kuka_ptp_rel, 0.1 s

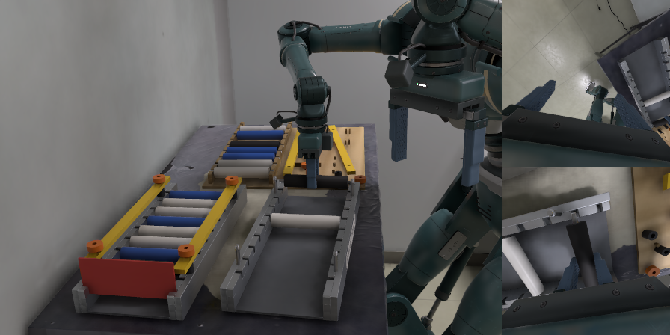R joints 89 35 -104 120 -98 78 109, 359 -104 74, 0 -1 -100, -41 -91 0, 29. L joints 132 83 -105 102 -79 115 -139, 355 458 309, -1 0 -100, 35 -93 0, 110. Torso joints 332. Base. Camera 708 1145 590, -15 -93 -35, -98 19 -6

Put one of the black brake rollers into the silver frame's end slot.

R: PTP_REL {A1 -0.29, A2 -0.04, A3 -0.17, A4 -0.23, A5 -0.33, A6 -0.21, A7 -0.11}
R: GRIP(20.8)
